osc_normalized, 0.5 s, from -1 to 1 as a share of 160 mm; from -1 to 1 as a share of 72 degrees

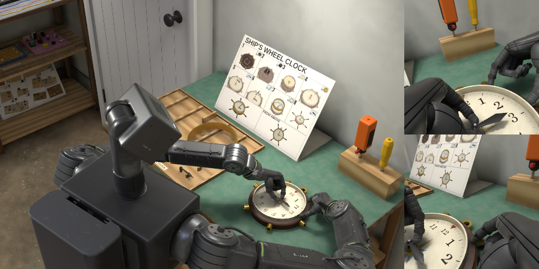R 576 -189 833, -12 66 -74, 98 20 1, 39, tips 16 4 104, 14 75 106, 5 37 61, -8 34 54, -17 33 49. L 557 -102 840, -12 -49 -86, -96 27 -1, 1, tips 13 -30 104, 13 -50 105, 6 -37 56, -8 -34 51, -18 -33 46. Base. Camera -530 -652 2054, 61 48 -63, 61 -79 -1

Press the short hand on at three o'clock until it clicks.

[0.000, 0.000, 0.000, 0.000, 0.000, 0.000, 0.01, 0.000, 0.000, 0.000, 0.000, 0.000, 0.000, 0.000, 0.000, 0.000, 0.000, 0.000, 0.000, 0.000, 0.000, 0.000, -0.002, 0.000, -0.014, 0.000, 0.000, 0.000, 1.00, 0.000, 0.000, 0.000, 0.000, 0.000, 0.000, 0.000, 0.000, 0.000, 0.000, 0.000, 0.000, 0.000, 0.000, 0.000, 0.000, 0.000, 0.000]
